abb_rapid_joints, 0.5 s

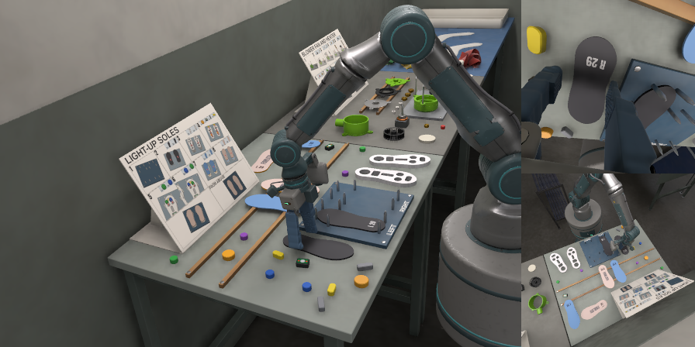R joints -33 31 108 -2 51 -156, 436 255 830, -13 -12 -98, 19 -98 9, 69. Torso joints 79. Base. Camera -283 1122 1594, 63 -62 -46, -73 -67 -10
MoveAbsJ [-33.0,31.1,107.9,-2.0,50.9,-156.2], vmax, fine, tool0;
g_MoveTo 68.7;
Set_torso [79.4];
Set_base [0.0,0.0,0.0];

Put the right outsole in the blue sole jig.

MoveAbsJ [-32.8,32.0,108.2,-2.1,49.6,-156.3], vmax, fine, tool0;
Set_base [0.1,-0.1,0.0];
